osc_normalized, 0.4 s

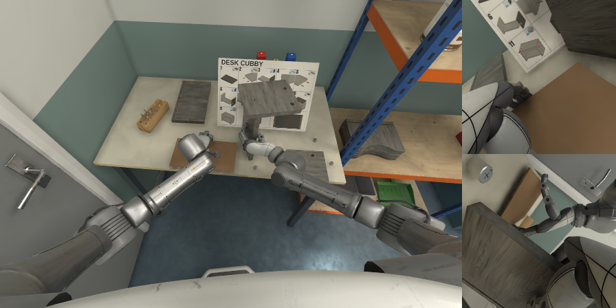R 677 -129 929, 100 8 -1, -8 100 0, 11, tips 16 34 134, 25 61 135, 7 61 135, -11 61 131. L 653 52 799, -2 0 -100, -98 19 2, 104, tips 6 36 117, 24 -135 119, 7 -138 118, -12 -136 115. Base. Head -5 56. Camera 125 -8 1585, 56 -5 -83, -9 -100 0

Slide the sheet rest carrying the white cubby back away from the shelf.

[0.000, 0.000, 0.000, 0.000, 0.000, 0.000, 0.99, 0.000, 0.000, 0.000, 0.000, 0.000, 0.000, 0.000, 0.000, 0.000, 0.000, 0.000, 0.000, 0.000, 0.000, 0.000, 0.000, 0.000, 0.000, -1.00, -0.001, -0.046, 0.036, 0.000, 0.026, 0.013, 0.000, 0.007, -0.006, 0.000, 0.028, 0.026, 0.000, 0.000, 0.000, 0.000, 0.000]
